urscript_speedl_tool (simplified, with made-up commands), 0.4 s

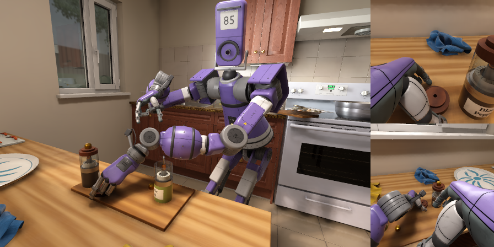R -142 144 718, 24 87 -43, -87 0 -49, 53, tips 15 0 124, 15 93 126, 7 43 74, -10 40 66. L -260 342 532, -53 83 16, 29 0 96, 48, tips 15 -4 124, 15 -89 125, 6 -44 74, -10 -40 66. Base. Camera 368, 1 21 98, 100 -3 0

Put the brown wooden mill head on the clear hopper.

right: speedl(in_tool([0.000, 0.000, 0.000, 0.00, 0.00, 0.00]), a=5)
right: rq_move(114)
right: set_thumb([0.000, 0.000, 0.000])
right: set_index([0.000, 0.000, 0.000])
right: set_middle([0.000, 0.000, 0.000])
right: set_ring([0.000, 0.000, 0.000])
left: speedl(in_tool([0.003, -0.001, 0.002, -0.01, -0.02, 0.00]), a=5)
left: rq_move(178)
left: set_thumb([0.000, -0.036, 0.000])
left: set_index([0.000, 0.025, 0.000])
left: set_middle([0.000, 0.000, 0.000])
left: set_ring([0.000, 0.000, 0.000])
set_base([0.000, 0.000, 0.000])
